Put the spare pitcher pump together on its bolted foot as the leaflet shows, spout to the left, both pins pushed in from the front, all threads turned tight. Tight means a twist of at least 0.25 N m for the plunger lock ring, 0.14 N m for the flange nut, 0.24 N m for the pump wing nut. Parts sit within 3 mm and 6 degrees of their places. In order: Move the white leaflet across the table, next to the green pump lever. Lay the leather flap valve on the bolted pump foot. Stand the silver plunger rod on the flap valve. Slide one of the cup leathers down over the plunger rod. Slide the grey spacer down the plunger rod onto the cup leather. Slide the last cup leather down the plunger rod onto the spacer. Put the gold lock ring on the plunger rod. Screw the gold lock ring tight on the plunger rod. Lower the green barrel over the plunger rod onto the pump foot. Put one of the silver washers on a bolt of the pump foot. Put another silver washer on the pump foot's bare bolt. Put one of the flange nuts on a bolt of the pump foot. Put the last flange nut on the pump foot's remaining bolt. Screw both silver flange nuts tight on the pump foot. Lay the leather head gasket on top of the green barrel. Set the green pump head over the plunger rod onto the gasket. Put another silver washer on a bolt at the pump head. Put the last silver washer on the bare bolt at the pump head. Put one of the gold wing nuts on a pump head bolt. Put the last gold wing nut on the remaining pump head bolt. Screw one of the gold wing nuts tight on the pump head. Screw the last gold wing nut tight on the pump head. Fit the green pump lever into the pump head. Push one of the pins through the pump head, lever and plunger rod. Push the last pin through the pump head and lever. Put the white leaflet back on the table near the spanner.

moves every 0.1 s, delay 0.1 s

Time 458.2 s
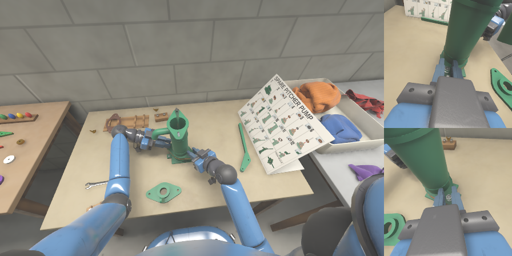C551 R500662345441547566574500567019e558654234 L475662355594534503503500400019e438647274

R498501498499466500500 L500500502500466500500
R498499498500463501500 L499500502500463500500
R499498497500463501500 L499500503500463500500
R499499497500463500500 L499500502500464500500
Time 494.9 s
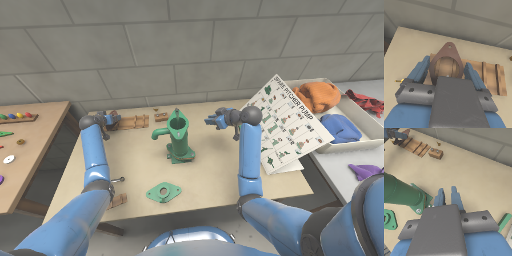C551 R520639374442564550566500575019e554650281 L384667404490565576599500513086e423636287

R500480499e500481500 L500481500e500481500
R500476499e500479502 L501476499e500480500
R500475500e500478503 L500475499e500480500
R500477500e500479502 L500477500e500480500
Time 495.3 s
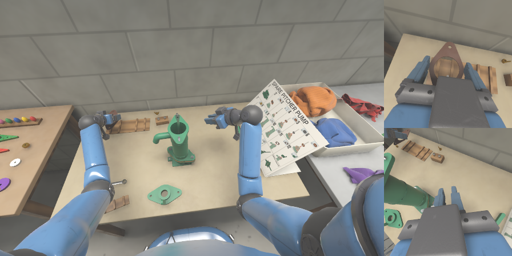C551 R520637374442564550566500575019e554651282 L384666404490565576599500513086e423637287

R500479500e500480501 L500479500e500480500
R500480500e500480500 L500479500e500480500
R500481500e500480500 L500480500e500480500
R501481499e500480499 L500480500e500480500
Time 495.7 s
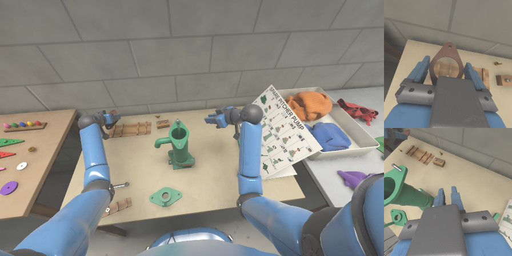C551 R520637374442564550566500575019e554649283 L384666404490565576599500513086e423636287

R501481499e500480499 L500481500e500480500
R500481500e500480500 L500481500e500480500
R500480500e500480500 L500480500e500481500
R500480500e500480500 L500480500e500481499
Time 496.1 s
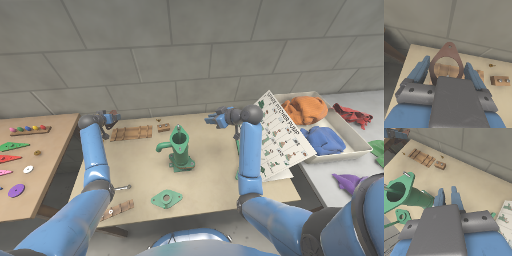C551 R520637374442564550566500575019e554650282 L383666404490565576599500513086e423637287

R500482500e500481499 L500482499e500481499
R500487500e500482496 L500487499e500481499
R500493499e500489497 L500494500e500489499
hold
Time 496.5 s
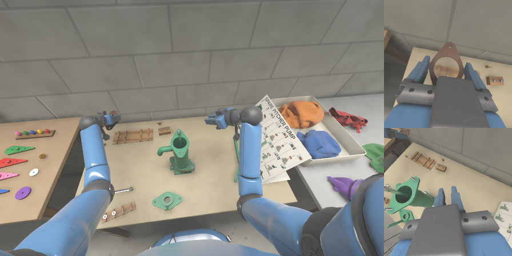C551 R520639374442564550566500575019e554650281 L383668404490565576599500513086e423636287

R500500500
hold
hold
hold
